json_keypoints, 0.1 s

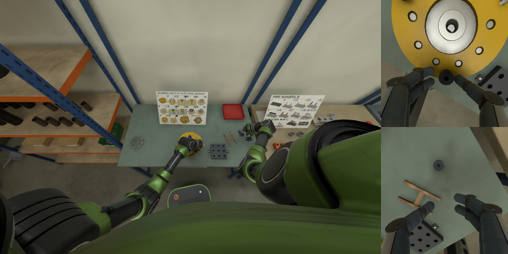R 444 -509 918, 0 0 -100, -71 -70 0, 35, tips 0 -27 146, 12 25 147, -12 26 147. L 405 -109 909, 0 1 -100, 32 -95 -1, 35, tips 0 26 145, 12 -26 147, -12 -25 146. Base. Head -11 60. Camera 98 -15 1828, 49 -9 -87, -19 -98 0
{"right": {"points": [443.9, -508.6, 1038.0, 463.5, -489.4, 918.0, 424.3, -528.0, 918.0], "thumb": [0.0, -26.7, 145.6], "index": [11.5, 25.4, 146.6], "middle": [-11.5, 25.6, 146.7]}, "left": {"points": [405.4, -110.9, 1028.8, 413.8, -135.3, 908.4, 396.0, -83.4, 909.2], "thumb": [0.0, 26.4, 145.1], "index": [11.5, -25.9, 146.9], "middle": [-11.5, -25.1, 146.3]}, "base": [0.0, 0.0, 0.000], "head": [-0.186, 1.050]}

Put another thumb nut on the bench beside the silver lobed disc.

{"right": {"points": [444.3, -508.6, 1037.9, 463.7, -489.6, 917.9, 424.7, -528.0, 917.9], "thumb": [0.0, -26.6, 145.7], "index": [11.5, 25.4, 146.8], "middle": [-11.5, 25.1, 147.1]}, "left": {"points": [406.6, -110.7, 1032.1, 399.0, -136.4, 912.0, 414.0, -83.3, 912.3], "thumb": [0.0, 26.3, 145.2], "index": [11.5, -26.0, 146.4], "middle": [-11.5, -25.2, 146.3]}, "base": [0.1, 0.1, 0.000]}
